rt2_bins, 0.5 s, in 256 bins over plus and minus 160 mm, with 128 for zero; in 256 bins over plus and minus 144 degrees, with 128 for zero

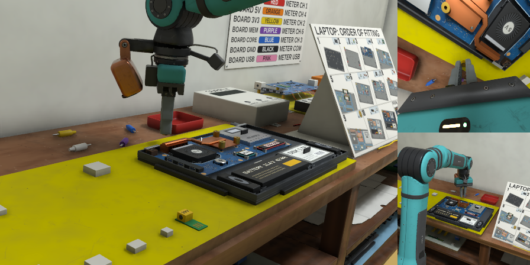R 697 -107 853, 0 0 -100, -50 87 0, 11. Camera 317 675 1086, 36 -90 -27, -91 -39 10

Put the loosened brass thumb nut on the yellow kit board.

0 129 127 115 128 128 102 255
